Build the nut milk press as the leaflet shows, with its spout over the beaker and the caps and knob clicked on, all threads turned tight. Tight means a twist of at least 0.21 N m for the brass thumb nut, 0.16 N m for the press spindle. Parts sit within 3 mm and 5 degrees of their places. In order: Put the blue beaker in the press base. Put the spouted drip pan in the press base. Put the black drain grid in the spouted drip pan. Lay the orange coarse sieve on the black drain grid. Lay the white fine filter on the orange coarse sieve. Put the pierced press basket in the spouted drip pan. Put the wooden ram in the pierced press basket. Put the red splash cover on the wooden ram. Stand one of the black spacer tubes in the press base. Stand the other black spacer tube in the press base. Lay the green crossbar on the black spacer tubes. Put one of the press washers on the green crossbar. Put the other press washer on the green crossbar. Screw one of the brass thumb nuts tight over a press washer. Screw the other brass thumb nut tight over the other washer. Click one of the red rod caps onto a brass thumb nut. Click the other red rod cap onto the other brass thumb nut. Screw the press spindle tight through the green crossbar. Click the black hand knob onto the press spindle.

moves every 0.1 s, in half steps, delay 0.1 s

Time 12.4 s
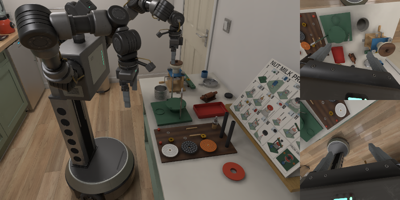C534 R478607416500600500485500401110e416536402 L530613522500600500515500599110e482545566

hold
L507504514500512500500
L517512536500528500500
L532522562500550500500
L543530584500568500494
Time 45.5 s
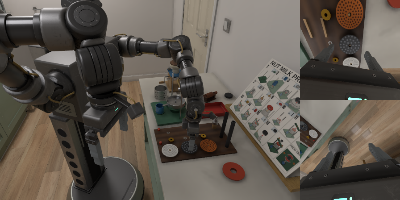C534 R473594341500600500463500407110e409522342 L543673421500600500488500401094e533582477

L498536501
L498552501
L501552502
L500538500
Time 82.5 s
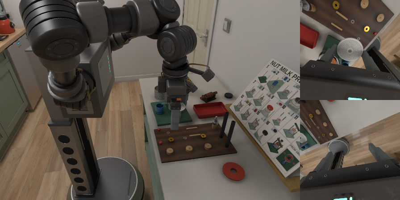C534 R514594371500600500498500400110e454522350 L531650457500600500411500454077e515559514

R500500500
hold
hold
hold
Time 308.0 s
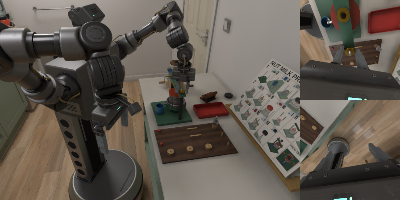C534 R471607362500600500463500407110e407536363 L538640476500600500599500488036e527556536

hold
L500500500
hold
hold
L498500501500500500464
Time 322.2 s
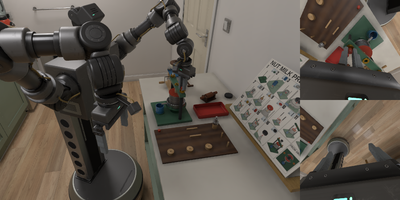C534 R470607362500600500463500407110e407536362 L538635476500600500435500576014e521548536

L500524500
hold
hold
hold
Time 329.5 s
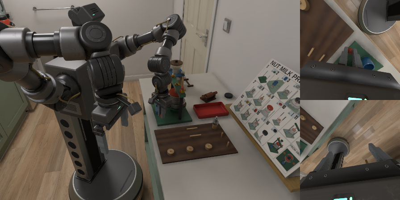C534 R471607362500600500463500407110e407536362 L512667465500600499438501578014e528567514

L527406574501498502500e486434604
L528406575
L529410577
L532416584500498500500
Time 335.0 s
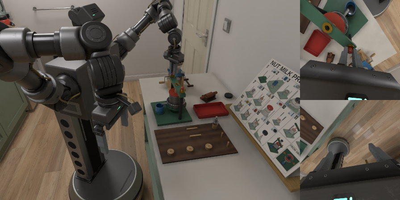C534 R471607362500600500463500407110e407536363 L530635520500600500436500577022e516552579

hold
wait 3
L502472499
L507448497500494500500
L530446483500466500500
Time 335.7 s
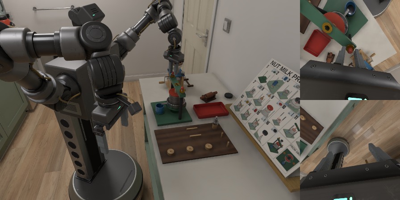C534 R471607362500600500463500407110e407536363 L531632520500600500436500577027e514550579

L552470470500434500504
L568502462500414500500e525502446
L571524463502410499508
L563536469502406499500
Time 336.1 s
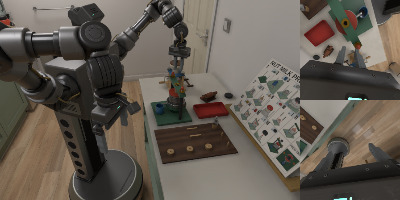C534 R470607362500600500463500407110e407536363 L539627515499600500413500549031e516549573

L555538471499402498504
L555542471499396498500
L559546469499396498504
L566552466502396499500e536540449
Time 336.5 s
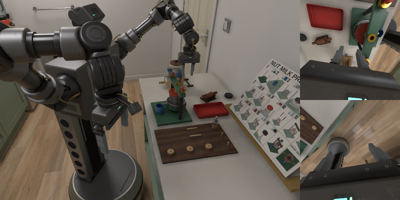C534 R470607362500600500463500407110e407536363 L551634510500600500401500486039e523554565

L568554465502398499505e530536443
L568554465501398497500e529538441
L562550468499400498500e530544448
L553544472499414498500
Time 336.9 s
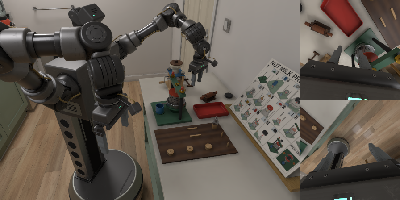C534 R471607361500600500463500407110e407536363 L565646502500600501439500420048e532564551

L541534480499436498500
L523518489499464498500
L508506494499486498503
hold
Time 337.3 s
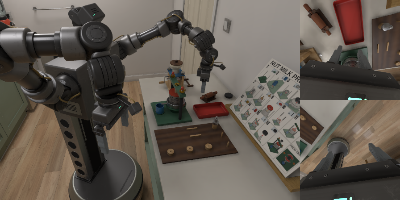C534 R471607362500600500463500407110e407536362 L572651499500600500473500404048e534569547

hold
hold
hold
hold
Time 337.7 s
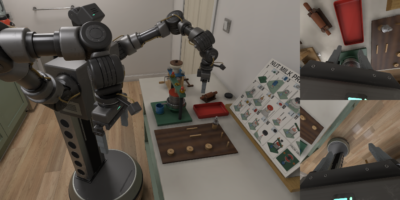C534 R471607362500600500463500407110e407536362 L572651499500600500474500403051e534569546

hold
B500500499
B500500489
B500500471
R497500499 B500500453
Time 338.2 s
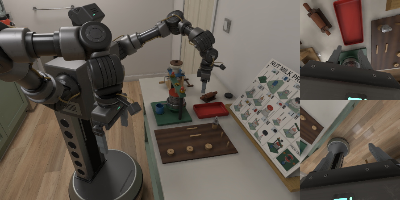C534 R470607361500600500463500407110e406536362 L572651498500600500473500404051e535569546

L497498495 B500500444
R493502495 B500500448
R497500499 B500500462
B500500483
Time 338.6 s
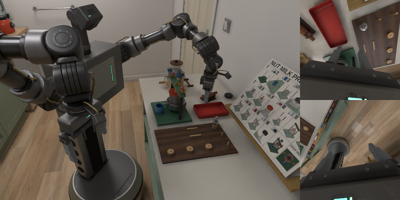C534 R450607353500600500450500413110e387536364 L571651473500600500460500409051e541569527

R507496505
R507498505 L503502507
hold
hold
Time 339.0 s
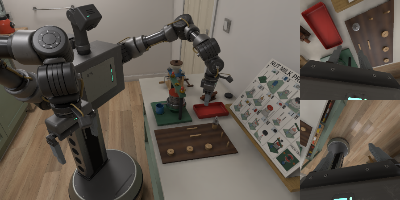C534 R447607353500600500447500415110e384536365 L571652469500600500457500410051e542569523

hold
hold
hold
L510510493500482500500
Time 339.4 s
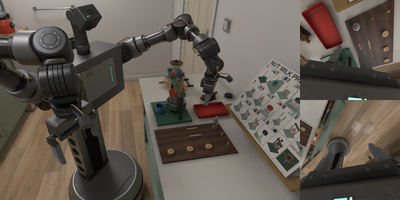C534 R446607352500600500447500415110e384536365 L571651469500600500457500410051e542569523

L519520484500462500500
L528532475500440500500e501522462
L537540471500428500500e501530453
L542542468500420500500e502542445
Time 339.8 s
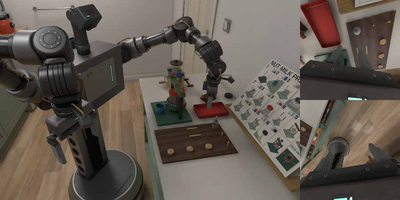C534 R446607352500600500447500415110e384536365 L575656466500600500484500401051e543573516

L541542469500420500500e502552445
L533534475500434500500
L524526480500452500500
L513512489499474498500
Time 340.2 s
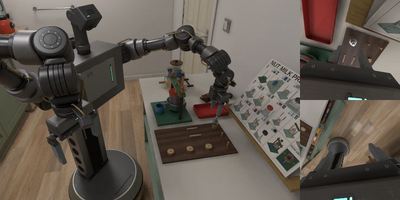C534 R447607352500600500447500415110e384536365 L582663461499600500529500404051e543581508

hold
hold
L498500501500500500500
L500500500
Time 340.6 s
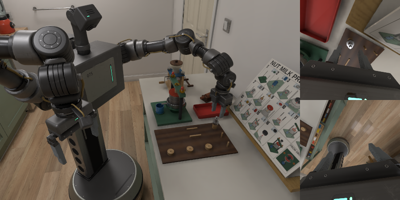C534 R446607353500600500447500415110e384536365 L583664460500600500540500408051e543583506

hold
hold
L500520500
L501542497
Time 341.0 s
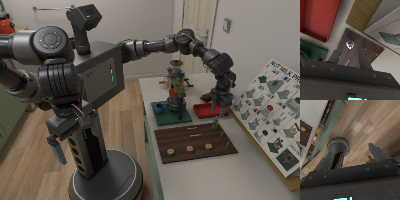C534 R446607352500600500447500415110e384536365 L583664460500600500540500408051e543584506

L501558497
L501556497
L500552500
L500546500
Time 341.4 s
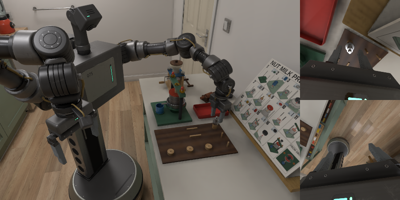C534 R447607352500600500447500415110e384536365 L584675460500600500540500408051e545591506

L500528500
hold
hold
hold
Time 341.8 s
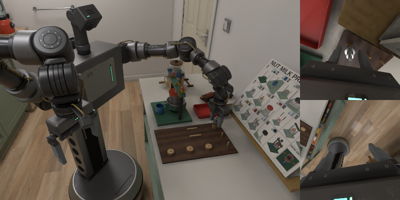C534 R447607352500600500447500415110e384536365 L584680460500600500540500408051e545593505

L500498500500500500460
L500500500500500500460
L500500500500500500460
L500500500500500500460
L500498500500500500469
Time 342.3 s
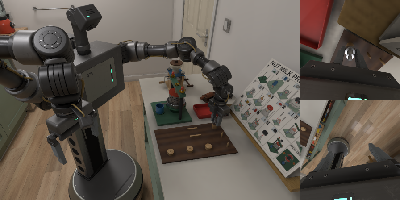C534 R447607352500600500447500415110e384536365 L584680460500600500540500408031e545593505

hold
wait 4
L500474500
L498448501
L495420504
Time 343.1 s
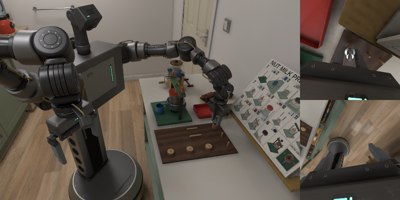C534 R447607352500600500447500415110e384536365 L584677459500600500540500408030e545592505

L486408511500496500500
L470408526500468500500e492422544
L453418541501436502500e492416566
L437422553501416502500e490416580
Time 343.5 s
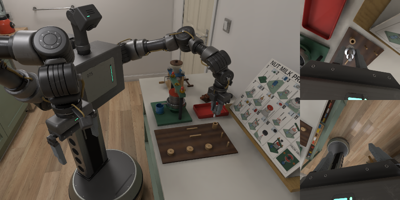C534 R447607352500600500447500415110e384536365 L580660462501600500551500414030e544581510

L430420556501410502500e484420586
L431422556500408500500e478424579
L432426553501402502500e474432575
L434434552501400502500e474442570
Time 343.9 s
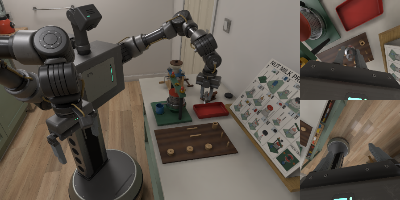C534 R446607353500600500447500415110e384536365 L565644474501600500594499466030e540562529

L433440555501400502500e470446570
L425444561501410502500e466448577
L418446569501422502500e465456584
L411452572501430502500e460458588
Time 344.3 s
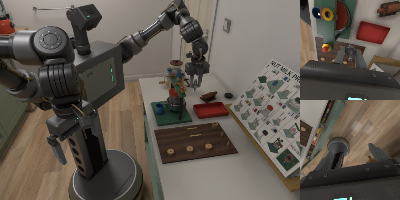C534 R447607352500600500447500415110e384536365 L551633485500600500597500526030e533552544

L411460572500434500500e460466586
L421472563501442502500e469480573
L440482547501454502500e481494556
L467492525501474502500e490498529
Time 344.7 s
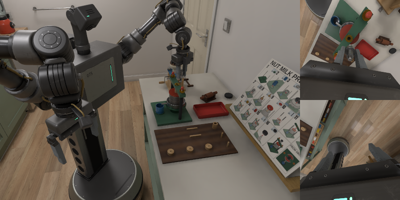C534 R446607353500600500447500415110e384536365 L537627496501600500581499558030e527548556

L486498509501490502500
hold
hold
L500500500
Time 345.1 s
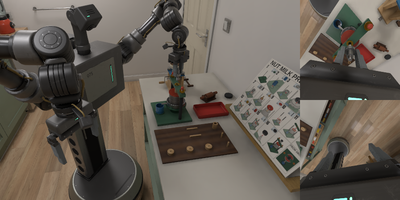C534 R447607352500600500447500415110e384536365 L534626498500600500577500564030e526547560

L500502500
L500506500
L500510500
L499512498
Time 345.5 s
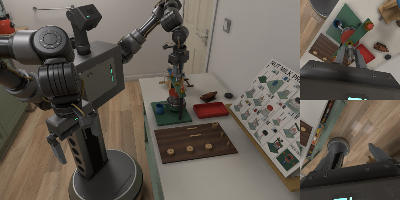C534 R446607353500600500447500415110e384536365 L534627498500600500577500564030e526548560

L497512499
L497512499
L498512501
L500512500
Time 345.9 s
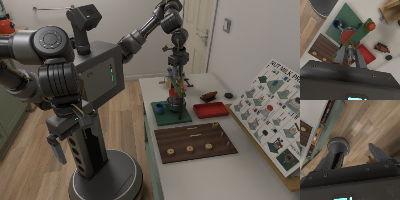C534 R446607353500600500447500415110e384536365 L534630498500600500577500564030e528549559

L500510500
L500510500
L500508500
L500508500
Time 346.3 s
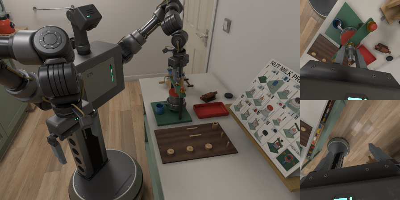C534 R447607353500600500447500415110e384536365 L534632498500600500577500564030e528550559

L498508501498500501500
L498512501
L498512501
L498512501
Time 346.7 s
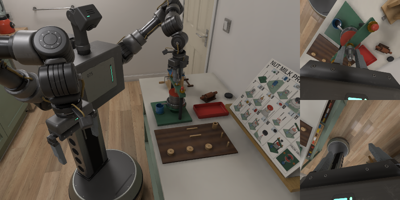C534 R447607353500600500447500415110e384536365 L534634498500600500577500564030e529552560

L497510499
L497512499
L498512501
L498512501
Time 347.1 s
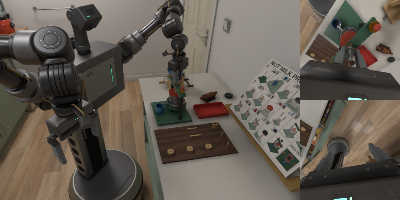C534 R447607353500600500447500415110e384536365 L534636498500600500577500564030e530553559

L498510501
hold
L497502499
hold
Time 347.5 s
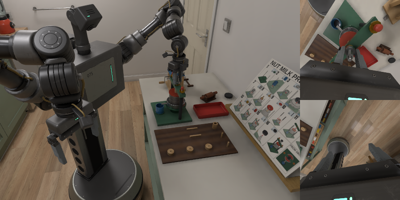C534 R447607353500600500447500415110e384536365 L534638498500600500577500564030e531554559

hold
L500498500
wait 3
L500500500500500500511
hold
hold
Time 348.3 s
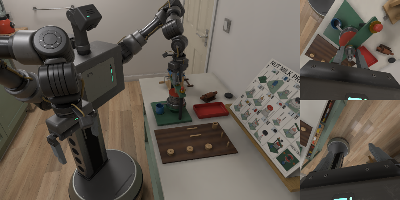C534 R446607353500600500447500415110e384536365 L534638498500600500577500564041e531554559

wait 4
L500502500
hold
hold
hold
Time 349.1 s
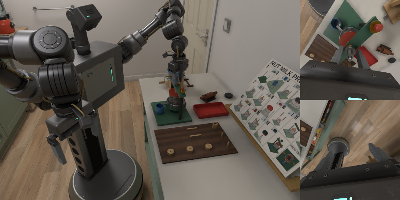C534 R446607353500600500447500415110e384536365 L534638498500600500577500564041e532554559

L500500500500500500460
hold
hold
hold
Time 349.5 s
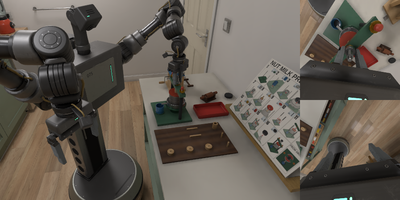C534 R446607353500600500447500415110e384536365 L534638498500600500577500564031e532554559

L500500500500506500500
L500500500500542500500
L500500500500584500500
L500500500500610500500e497496499
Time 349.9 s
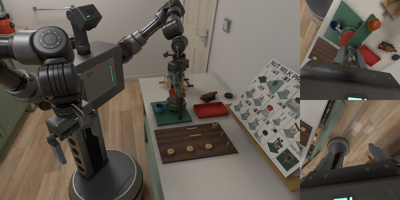C534 R446607353500600500447500415110e384536365 L534638498500600500586500550030e532554559

L500500500500614500500
L500500500499616498500
L500500500499618498500e498498501
L500500500500618500500
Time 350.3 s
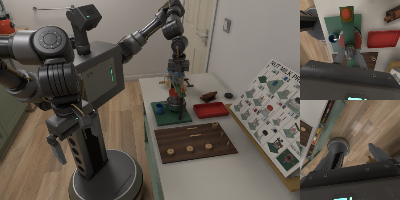C534 R446607352500600500447500415110e384536365 L534638498500600500597500477030e531554559

L500500500499616498500e497494499
L500500500499616498500
L500502500500612500500
L500502500500588500500e496498502
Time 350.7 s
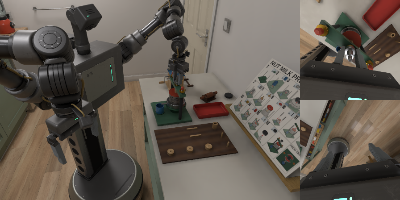C534 R446607352500600500447500415110e384536365 L534638498500600500552500415030e531553558

L500500500498560501500
L500500500498544501500
L500502500500538500500
L500502500499538498500
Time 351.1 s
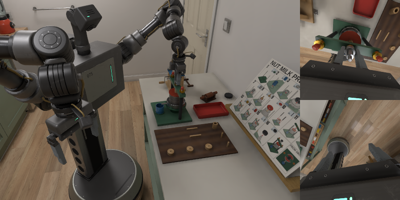C534 R446607352500600500447500415110e384536365 L534638498500600500513500401030e531553558

L500502500497542499500
L500502500498568501500e499498503
L500502500498594501500
L500502500498612501500
